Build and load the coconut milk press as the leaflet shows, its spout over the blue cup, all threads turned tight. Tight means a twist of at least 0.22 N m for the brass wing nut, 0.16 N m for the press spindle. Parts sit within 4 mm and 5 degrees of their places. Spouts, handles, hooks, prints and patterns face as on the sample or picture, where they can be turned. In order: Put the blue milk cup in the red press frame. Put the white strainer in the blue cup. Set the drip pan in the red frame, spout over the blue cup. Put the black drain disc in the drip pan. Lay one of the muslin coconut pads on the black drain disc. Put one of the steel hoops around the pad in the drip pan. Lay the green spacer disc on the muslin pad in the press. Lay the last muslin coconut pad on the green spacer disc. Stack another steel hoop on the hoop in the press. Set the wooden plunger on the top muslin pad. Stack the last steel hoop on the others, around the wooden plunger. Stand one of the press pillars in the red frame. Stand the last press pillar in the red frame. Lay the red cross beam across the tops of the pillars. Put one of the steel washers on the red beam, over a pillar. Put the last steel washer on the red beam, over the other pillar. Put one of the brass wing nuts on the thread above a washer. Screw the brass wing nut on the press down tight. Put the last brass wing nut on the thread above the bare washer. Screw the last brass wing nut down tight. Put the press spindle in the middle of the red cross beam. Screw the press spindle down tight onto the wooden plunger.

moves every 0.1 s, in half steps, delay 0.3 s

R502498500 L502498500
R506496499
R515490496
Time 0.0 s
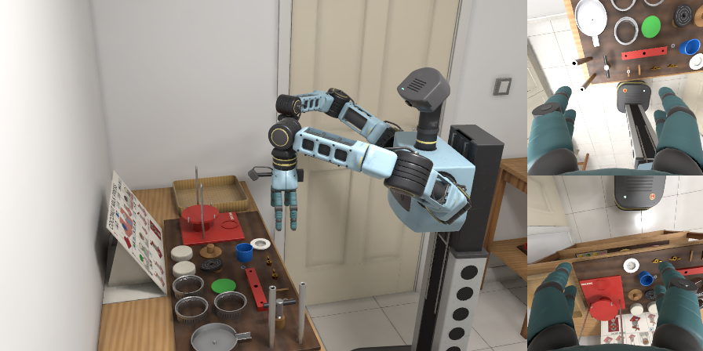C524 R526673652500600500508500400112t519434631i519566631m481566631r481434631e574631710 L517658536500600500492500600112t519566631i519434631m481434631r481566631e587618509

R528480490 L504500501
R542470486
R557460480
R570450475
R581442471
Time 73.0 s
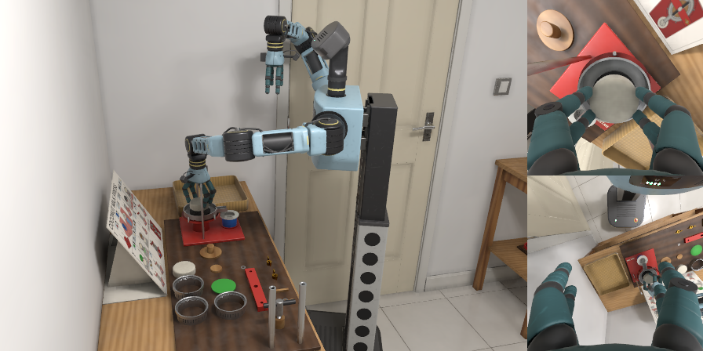C524 R515615707500600500486500401112t519434631i519566631m481566631r481434631e550583771 L446711660500600500416500554054t519534631i519463631m481465631r481533631e487635599

L500508500
L502508498
L502508498
L502508498
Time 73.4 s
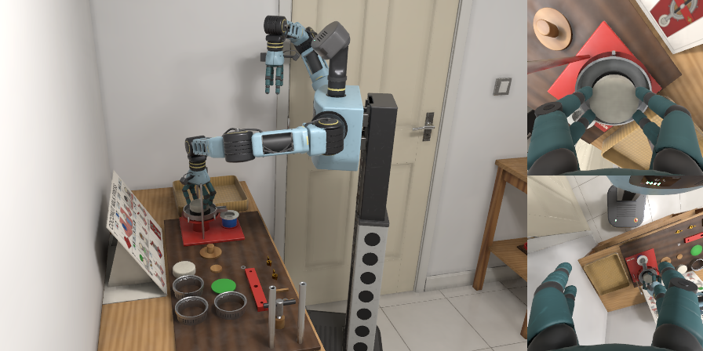C524 R515615707500600500486500401112t519434631i519566631m481566631r481434631e550583771 L446713661500600500416500554054t519534631i519463631m481465631r481533631e487636600

hold
hold
hold
Lt500496499i500507499m500506499r500494499
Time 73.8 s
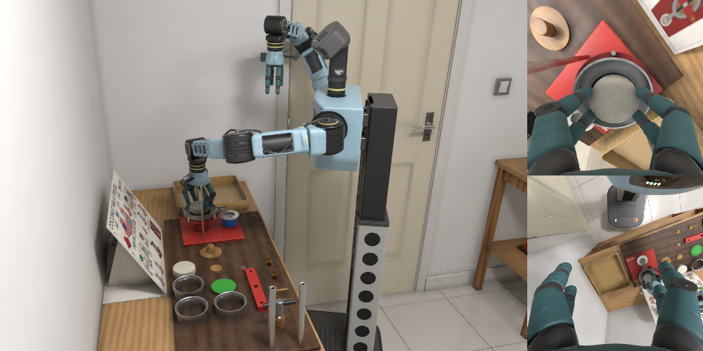C524 R515615707500600500486500401112t519434631i519566631m481566631r481434631e550583771 L446714661500600500416500554054t519534631i519463631m481465631r481533631e487636600

Lt500499500i500499500m500499500r500501500
Lt500502500i500498500m500498500r500502500
Lt500504500i500496500m500496500r500504500
Lt500511500i500490500m500490500r500512500
Lt500524499i500476499m500476499r500527499
Lt500527500i500476500m500474500r500528500
Lt500519500m500481500
Li500492500
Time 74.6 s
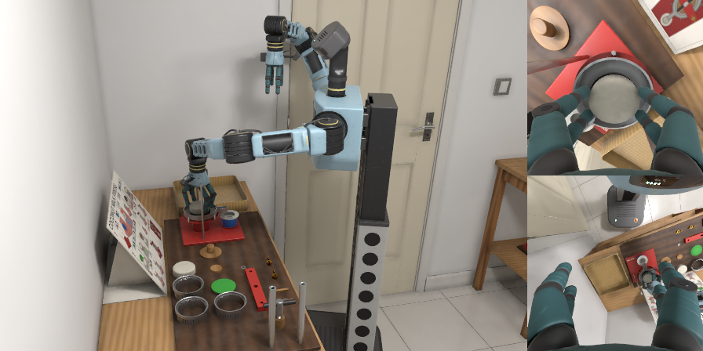C524 R515615707500600500486500401112t519434631i519566631m481566631r481434631e550583771 L446715661500600500416500554076t519545631i519453631m481454631r481544632e487636600

Lr500503500
hold
hold
hold
hold
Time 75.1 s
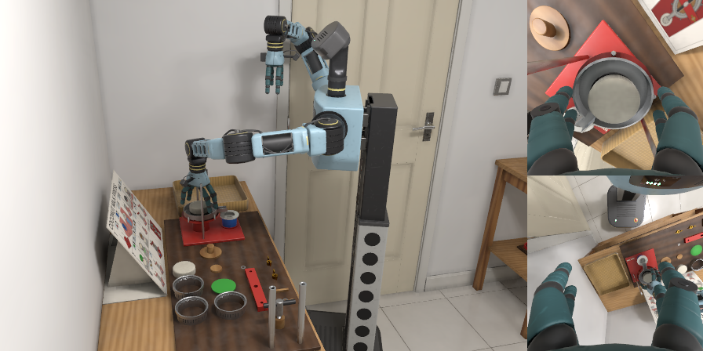C524 R515615707500600500486500401112t519434631i519566631m481566631r481434631e550583771 L446715661500600500416500554112t519564631i519436631m481435631r481565631e487636600

L502488498
L504466499
L505436495
L505404491
L506380487
L507366481
L509364475
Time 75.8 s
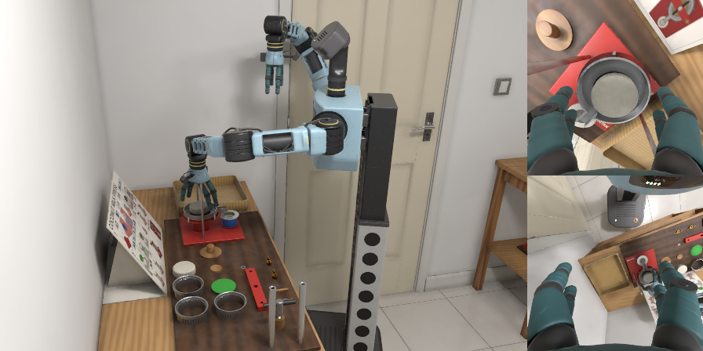C524 R515615707500600500486500401112t519434631i519566631m481566631r481434631e550583771 L446707660500600500416500554112t519564631i519436631m481435631r481564631e487632597

L513370467
L517394452
L523426435500502500500
L530462411
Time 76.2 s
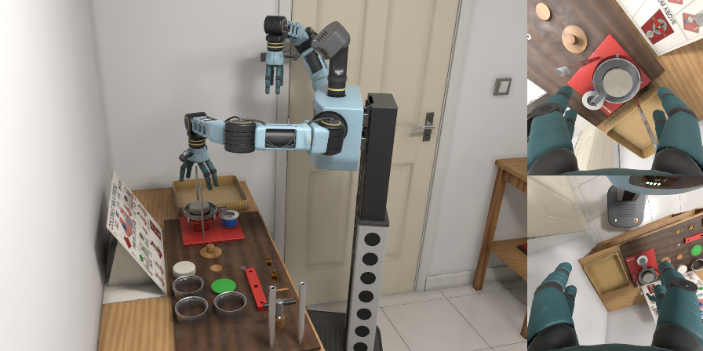C524 R515615707500600500486500401112t519434631i519566631m481566631r481434631e550583771 L447684657499600500416499554112t519564631i519436631m481435631r481564631e489621591

L536492388500504498500e548496404
L542514371498504498500
L545528363498504498500
L545544365498504498500
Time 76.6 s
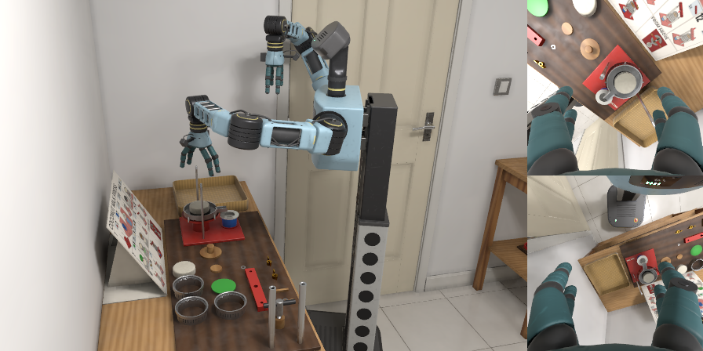C524 R515615707500600500486500401112t519434631i519566631m481566631r481434631e550583771 L451672644499600501416499554112t519564631i519436631m481435631r481564631e495618577

L542558372500504498500
L541570376500504498500
L541578380498504500500
L540580382498504500500
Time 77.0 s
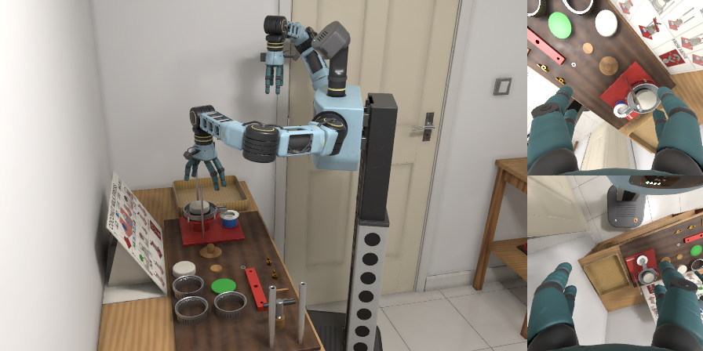C524 R515615706500600500486500401112t519434631i519566631m481566631r481434631e550583771 L458677620499600501418499557112t519564631i519436631m481435631r481564631e508622558

L540580384498504500500
L540578384498504500500
L540578384498504500500
L540578384498504500500
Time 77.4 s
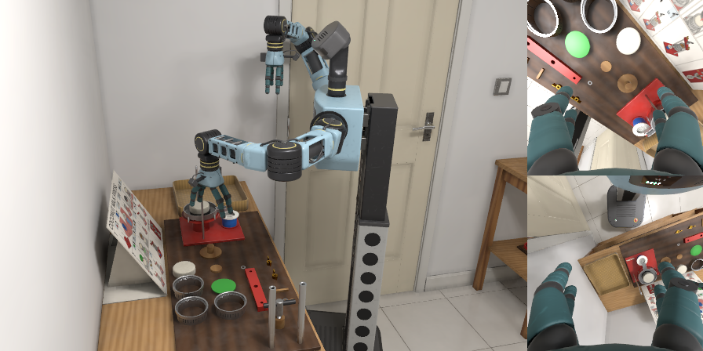C524 R515615706500600500486500401112t519434631i519566631m481566631r481434631e550583771 L464692598500600501419499559112t519564631i519436631m481435631r481564631e524629547

L538578384498504500500
L540578384
L538578384498504502500
L538574388
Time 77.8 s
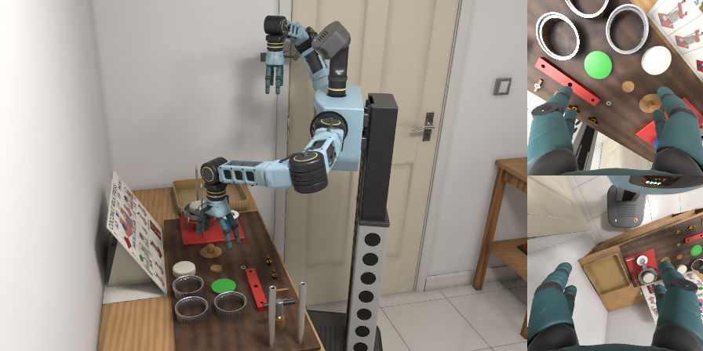C524 R515615706500600500486500401112t519434631i519566631m481566631r481434631e550583771 L471706577500600501421499561112t519564631i519436631m481435631r481564631e538632542

L537570394500504502500
L533560410
L524546431498502500500
L516528458
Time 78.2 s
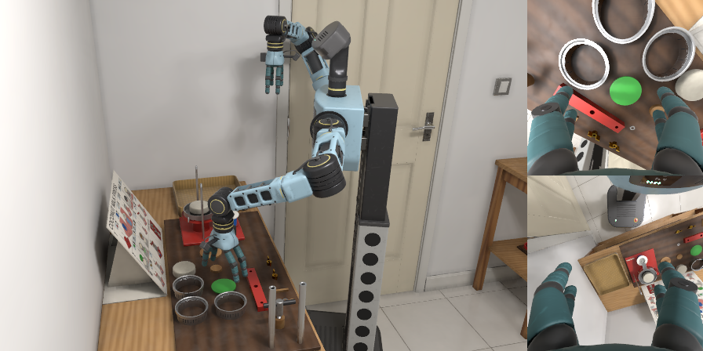C524 R515615706500600500486500401112t519434631i519566631m481566631r481434631e550583771 L477721556500600501422499563112t519564631i519436631m481435631r481564631e545633541

L509512481
hold
hold
L502498502
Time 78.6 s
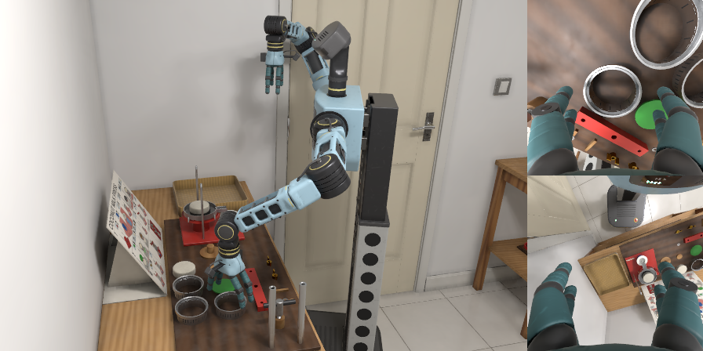C524 R515615706500600500486500401112t519434631i519566631m481566631r481434631e550583771 L481729544500600501423500564112t519564631i519436631m481435631r481564631e546633540

hold
hold
hold
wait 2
L501498504
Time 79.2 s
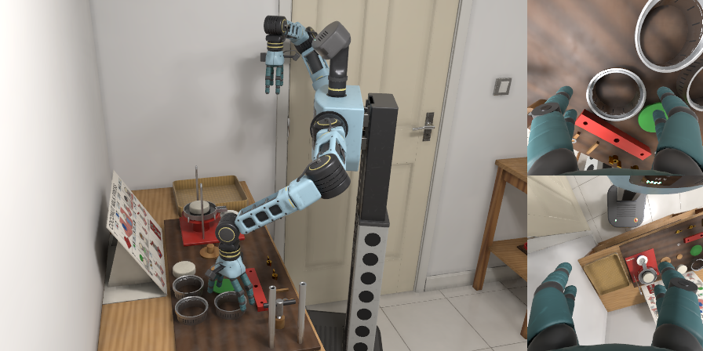C524 R515615706500600500486500401112t519434631i519566631m481566631r481434631e550583771 L481729543500600500423500564112t519564631i519436631m481435631r481564631e546633540

hold
L501498504
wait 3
L502506502t500495500i500505500m500504500r500496500
L500516502
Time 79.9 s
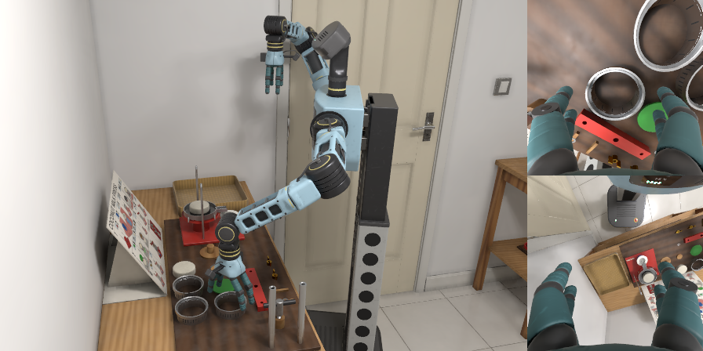C524 R515615706500600500486500401112t519434631i519566631m481566631r481434631e550583771 L481729544500600500423500564112t519564631i519436631m481435631r481564631e546633540

L500524502m500504500r500496500
L502524500t500496500i500504500m500504500r500496500
L502520500t500495500i500504500m500504500r500496500
L502514500i500504500m500504500
Lt500496500i500504500m500504500r500497500
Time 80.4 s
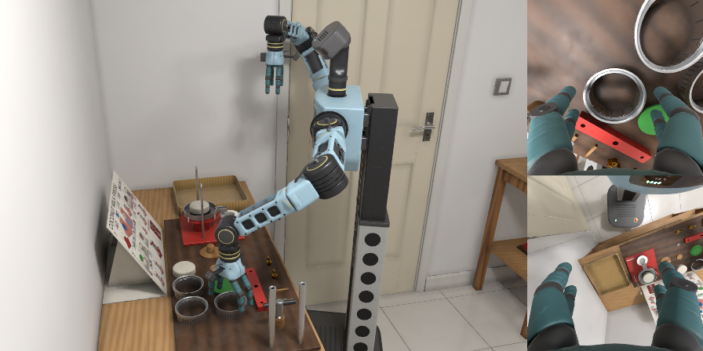C524 R515615706500600500486500401112t519434631i519566631m481566631r481434631e550583771 L481732544500600500423500564103t519559631i519440631m481439632r481560632e543634541

Lt500496500i500504500r500497500
Lt500496500i500504500m500503500r500497500
L502498502t500496500i500504500m500503500r500497500
Lt500496500i500504500m500503500r500497500
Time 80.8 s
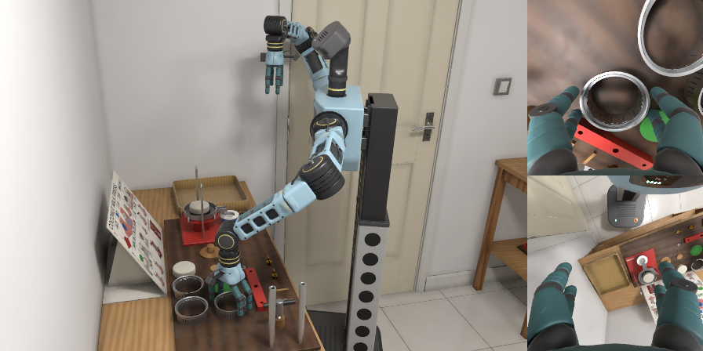C524 R515615706500600500486500401112t519434631i519566631m481566631r481434631e550583771 L481735544500600500423500564089t519552631i519447632m481445632r481555632e542634541

Lt500496500i500504500m500503500r500497500
Lt500501500i500499500m500503500r500497500
Lt500501500m500503500r500497500
Lm500503500r500497500
Lm500499500r500497500
Lr500501500
Lt500496500i500506500m500506500r500495500
Lt500491501i500514501m500514501r500488501
Lt500487500i500519500m500519500r500482500
hold
Lr500483500
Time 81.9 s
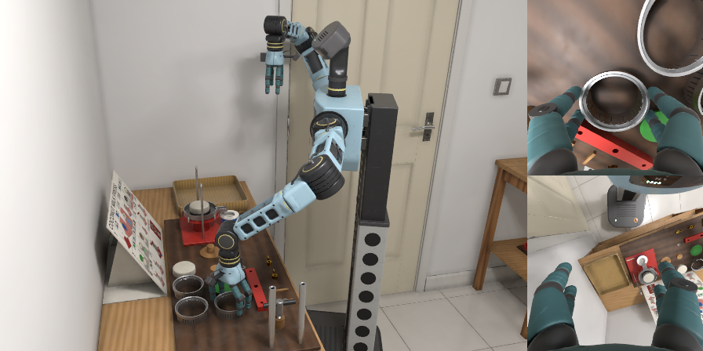C524 R515615706500600500486500401112t519434631i519566631m481566631r481434631e550583771 L481735544500600500423500564082t519548631i519450631m481451632r481549632e542634541

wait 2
L501478506
L498454516
L491426537
L483412562500498500500
L476408590500496500500
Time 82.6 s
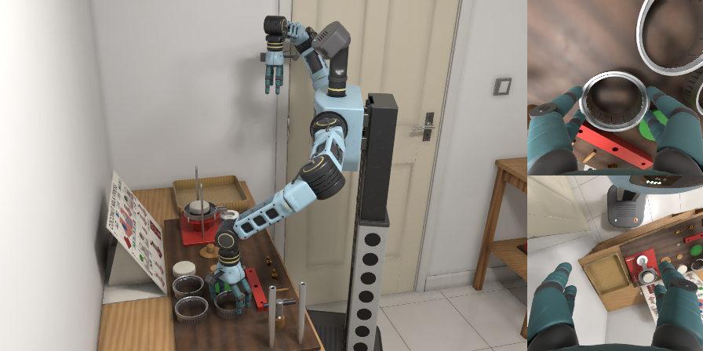C524 R515615706500600500486500401112t519434631i519566631m481566631r481434631e550583771 L480732545500600500423500564081t519548631i519450631m481451631r481548632e544633541

L469410609
L466412618500496500500
L463414622
L465416620502496500500
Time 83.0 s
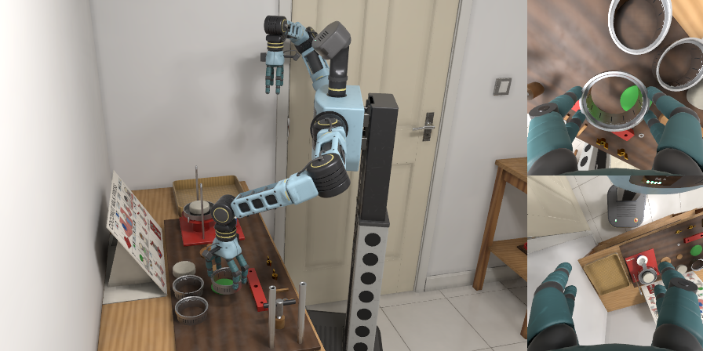C524 R515615706500600500486500401112t519434631i519566631m481566631r481434631e550583771 L476716559500600500422500562081t519548631i519450631m481451631r481548632e545632541

L465416620
L465416622502496500500
Re500500500 L465414622e411482532
L465416622500496500500
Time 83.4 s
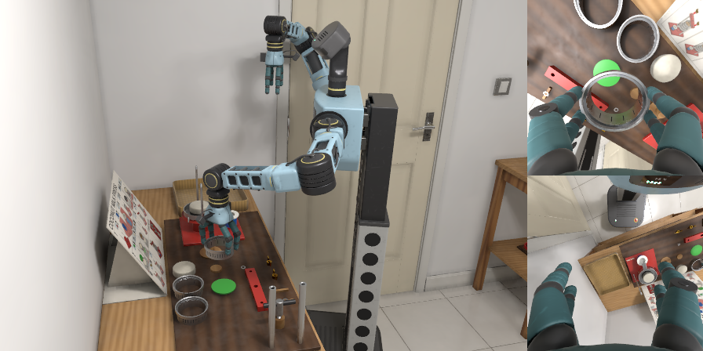C524 R515615706500600500486500401112t519434631i519566631m481566631r481434631e550583771 L469699583499600500420499560081t519548631i519450631m481451631r481548632e535632543

L465416620500496500500
L467416621
L467416621502496500500
L467420623
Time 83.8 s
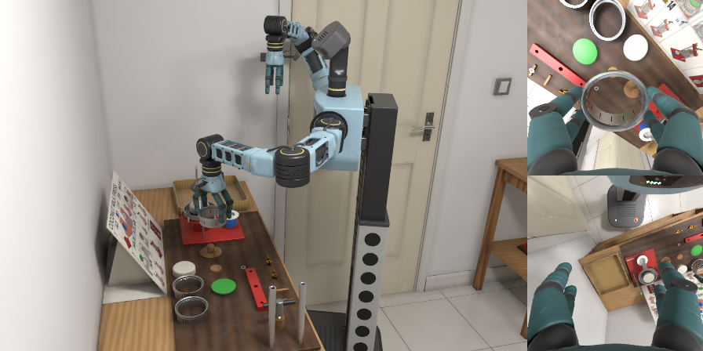C524 R515615706500600500486500401112t519434631i519566631m481566631r481434631e550583771 L463686602499600500419500559081t519548631i519450631m481451631r481548632e519628550

L464428626500496500500
L462440632500496500500e419466604
L461454634e428470611
L464472628502496502500e440476611
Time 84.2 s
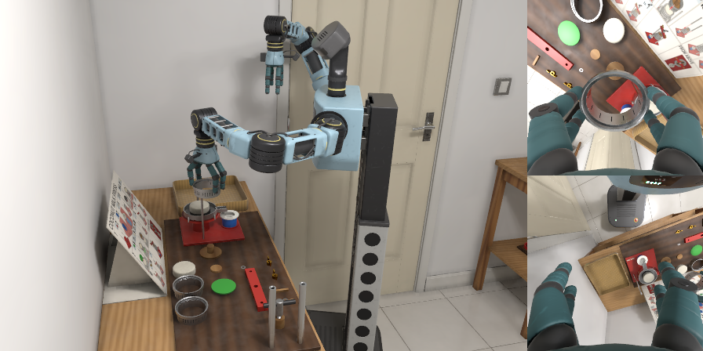C524 R515615706500600500486500401112t519434631i519566631m481566631r481434631e550583771 L457672624500600500418500557081t519548631i519450631m481451631r481548632e503623564

L468492615502496502500
L475526591
L481560566502498502500
L488598545
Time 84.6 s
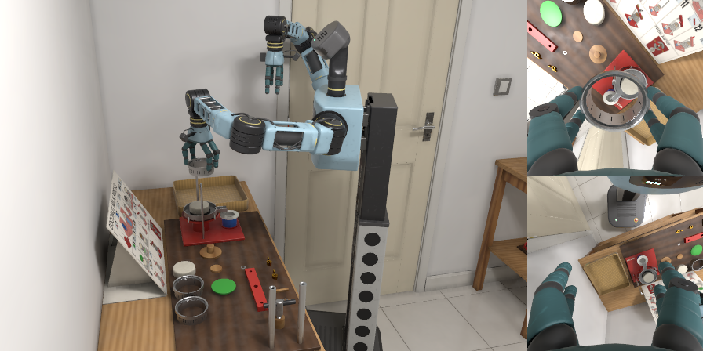C524 R515615707500600500486500401112t519434631i519566631m481566631r481434631e550583771 L450666648500600499416501555081t519548631i519451631m481451631r481548632e492618584

L490624529
L493634519
L496630514
L499606508
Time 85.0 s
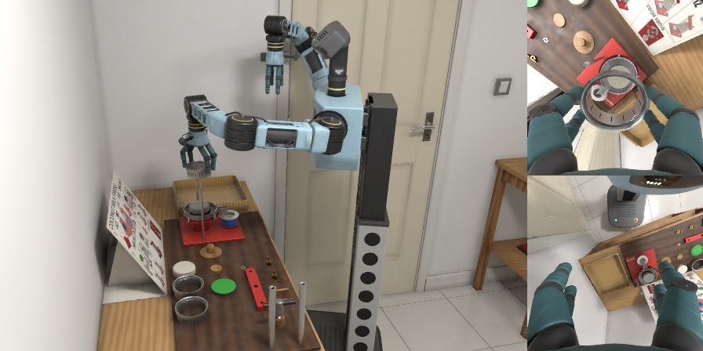C524 R515615707500600500486500401112t519434631i519566631m481566631r481434631e550583771 L447680658500600500416500554081t519548631i519451631m481451631r481548632e488624594

L500578502
L502546498
hold
hold
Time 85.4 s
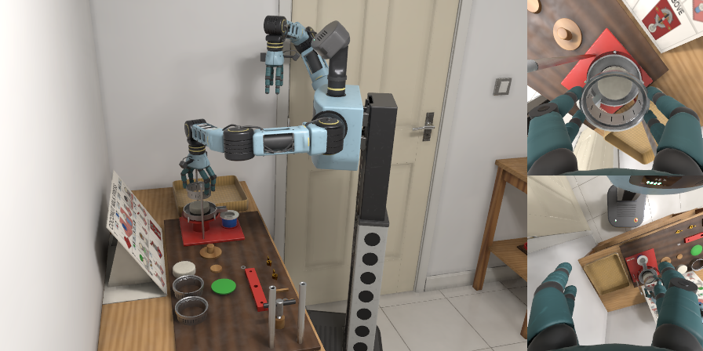C524 R515615707500600500486500401112t519434631i519566631m481566631r481434631e550583771 L446700661500600500416500554081t519548631i519451631m481451631r481548632e487633597

hold
hold
hold
hold
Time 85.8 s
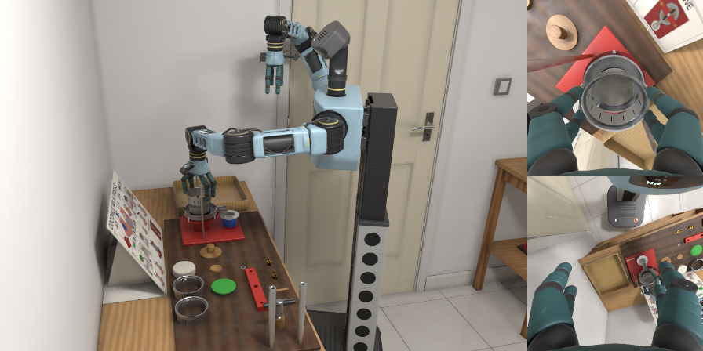C524 R515615707500600500486500401112t519434631i519566631m481566631r481434631e550583771 L446703661499600500416499554081t519548631i519451631m481451631r481548632e487635597

hold
hold
hold
hold
L503498496
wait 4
L502502498
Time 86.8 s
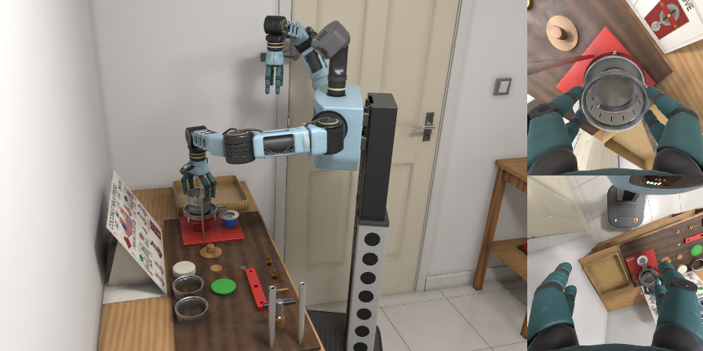C524 R515615707500600500486500401112t519434631i519566631m481566631r481434631e550583771 L446703660499600500416499554081t519548631i519451631m481451631r481548632e487635597

L502506498
L502508498
L502508498
L502508498
L502510498
L502510498
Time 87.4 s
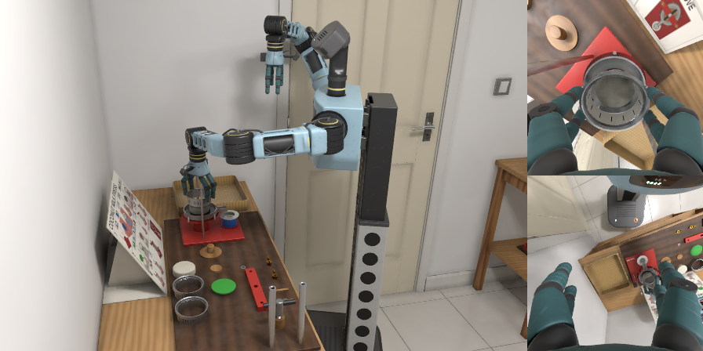C524 R515615707500600500486500401112t519434631i519566631m481566631r481434631e550583771 L446704660499600500416499554081t519548631i519451631m481451631r481548632e487635597

L502510498
L502510498
L502512500
L502512500i501516500m501517500r501484500
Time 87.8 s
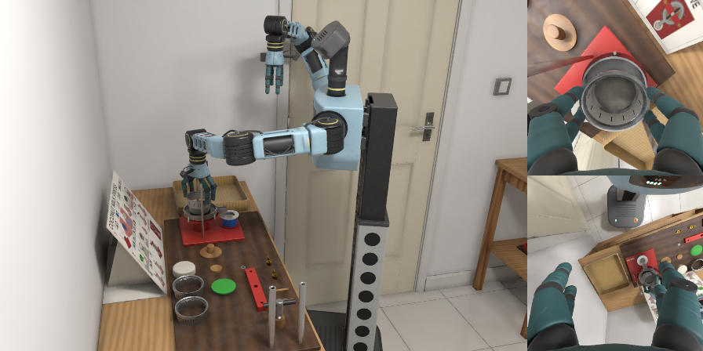C524 R515615707500600500486500401112t519434631i519566631m481566631r481434631e550583771 L446706660499600500416500554081t519548631i519451631m481451631r481548632e487636597

L502512500i501516500m501517500r501484500
L502510498i501516500m501517500r501484500
L502510498i501516500m501517500r501484500
L502510498i501516501m501517500r501484500
